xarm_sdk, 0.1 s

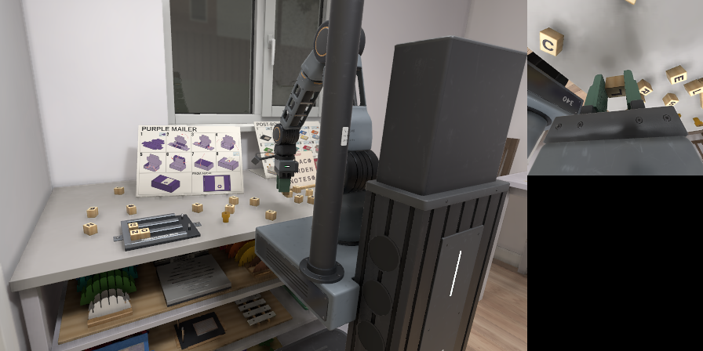R 370 -10 819, 0 0 -100, 94 -35 0, 28. Base. Camera -454 525 1119, 85 -47 -26, -48 -88 3
arm.set_servo_cartesian([369.7, -10.2, 818.9, -179.7, -0.2, 69.7])
arm.set_gripper_position(255)
base.move(0.0, 0.0, 0.0)

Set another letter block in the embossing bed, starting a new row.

arm.set_servo_cartesian([371.9, 20.7, 823.5, -179.8, -0.2, 59.6])
arm.set_gripper_position(210)
